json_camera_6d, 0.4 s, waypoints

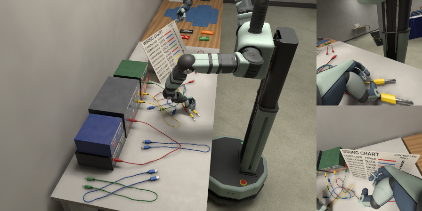R 143 -546 1740, -7 95 -30, -55 21 81, 14, tips 14 21 90, 14 58 91, 6 36 62, -8 34 55. L 208 21 1589, 50 82 28, -54 55 -64, 12, tips 14 -22 90, 14 -57 92, 6 -37 62, -8 -34 55. Base. Camera 1867, -1 -76 -65
{"right": {"position": [0.143, -0.546, 1.740], "rotation": [-0.831, -0.225, -0.508, -0.551, 0.214, 0.807], "gripper": 0.014, "thumb": [0.014, 0.021, 0.090], "index": [0.014, 0.058, 0.091], "middle": [0.006, 0.036, 0.062], "ring": [-0.008, 0.034, 0.055]}, "left": {"position": [0.208, 0.021, 1.589], "rotation": [0.674, -0.166, -0.720, -0.545, 0.547, -0.636], "gripper": 0.012, "thumb": [0.014, -0.022, 0.090], "index": [0.014, -0.057, 0.092], "middle": [0.006, -0.037, 0.062], "ring": [-0.008, -0.034, 0.055]}, "base": [0.000, 0.000, 0.000]}

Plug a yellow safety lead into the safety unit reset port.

{"right": {"position": [0.143, -0.546, 1.740], "rotation": [-0.831, -0.222, -0.510, -0.551, 0.207, 0.808], "gripper": 0.015, "thumb": [0.014, 0.021, 0.090], "index": [0.014, 0.059, 0.091], "middle": [0.006, 0.036, 0.062], "ring": [-0.008, 0.034, 0.055]}, "left": {"position": [0.209, 0.037, 1.605], "rotation": [0.672, -0.165, -0.722, -0.551, 0.539, -0.637], "gripper": 0.013, "thumb": [0.014, -0.022, 0.090], "index": [0.014, -0.057, 0.092], "middle": [0.006, -0.037, 0.062], "ring": [-0.008, -0.034, 0.055]}, "base": [0.000, 0.000, 0.000]}
